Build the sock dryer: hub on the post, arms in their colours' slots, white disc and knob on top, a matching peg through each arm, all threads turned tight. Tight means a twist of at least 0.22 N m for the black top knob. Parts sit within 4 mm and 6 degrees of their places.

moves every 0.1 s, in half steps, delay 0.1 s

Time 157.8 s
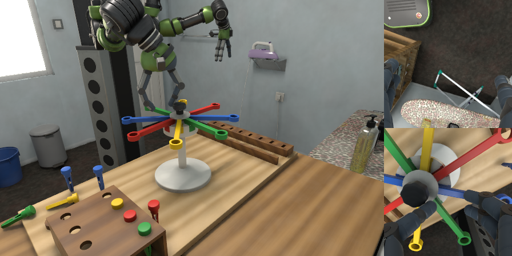C524 R479547409500600500405500469036t500476644i512529646m488530647e425506480 L541543591500600500551500586126t500575645i512426647m488426647e447504574

R545502482500480500500t500491502
R540500469500480500500t500490502
R528500458500480500500
R517502452500480500500t500497500
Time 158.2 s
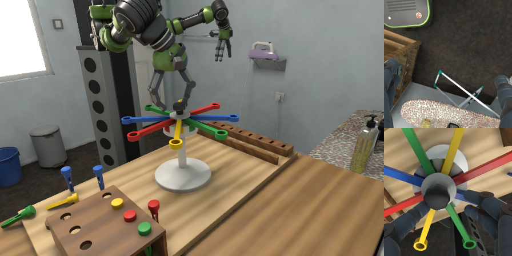C524 R486547407500600500409500458047t500465646i512529646m488530647e428506474 L541543591500600500551500586126t500575645i512426647m488426647e447504575

R501500454500480500500t500500499
R487500458500480498500t500502500
R473498468500480498500t500503500
R465498476498480500500t500505500
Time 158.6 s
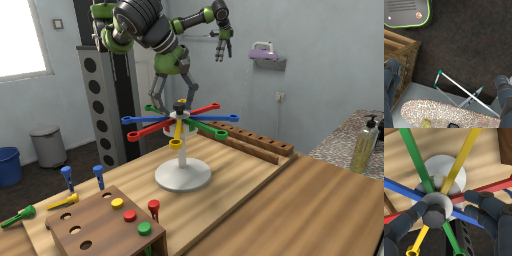C524 R486547399501600500415501448051t500462646i512529646m488530647e432506467 L541543590500600500551500586126t500575645i512426647m488426647e447504574

R457500493498480500500t500507499
R454500506500480502500t500509499
R462502512t500509499
Rt500507499
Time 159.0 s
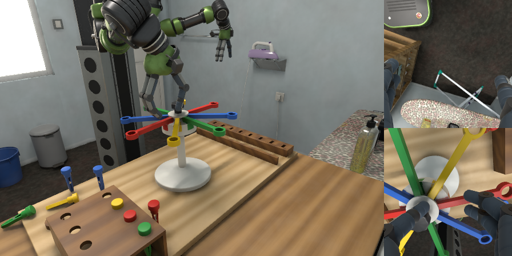C524 R481547397501600500421501439045t500468645i512529646m488530647e432506464 L541543590500600500551500586126t500575645i512426647m488426647e447504574

hold
Rt500499500
Rt500497501
Rt500495501
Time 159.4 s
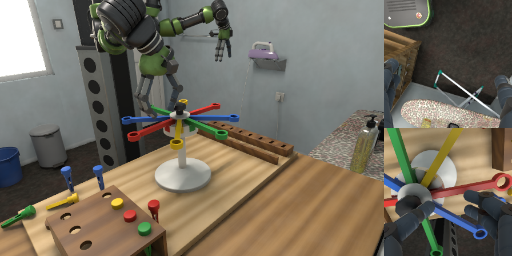C524 R479547398501600500422501437039t500473644i512529646m488530647e432506465 L541543590500600500551500586126t500575645i512426647m488426647e447504574

R497500511t500494501
R492500527t500493501
R496502540t500492501
R507502550t500491502
